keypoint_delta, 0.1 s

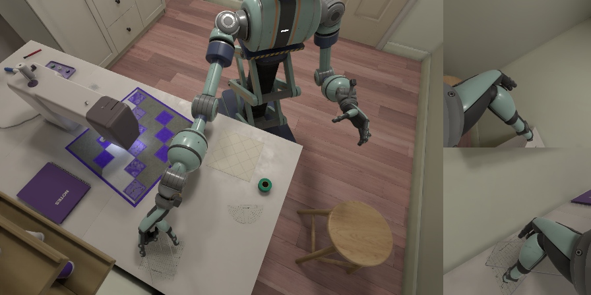R -194 756 47, 23 66 -71, -95 -1 -31, 61, tips 15 -5 124, 15 98 126, 6 44 74, -10 40 67. L 469 698 441, -70 -13 -70, -71 2 70, 96, tips 15 12 123, 21 -106 124, 4 -106 125, -13 -107 122. Camera 794, 0 89 46, 100 0 0

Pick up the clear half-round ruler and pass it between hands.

R500500500505500502496500499t500499500i500499500m500499499r500500499 L500500500500500500500500500
